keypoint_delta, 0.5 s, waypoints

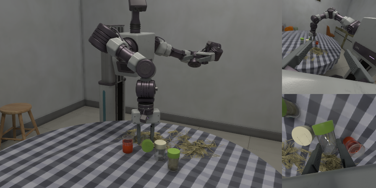R 26 489 1000, 1 100 -5, -99 0 -14, 42. L 305 218 1527, -75 7 -66, -66 3 75, 104. Camera 546, 0 27 96, 100 -2 0

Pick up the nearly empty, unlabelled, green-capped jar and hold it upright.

R501453500489501498508501501 L500500500500500500500500501
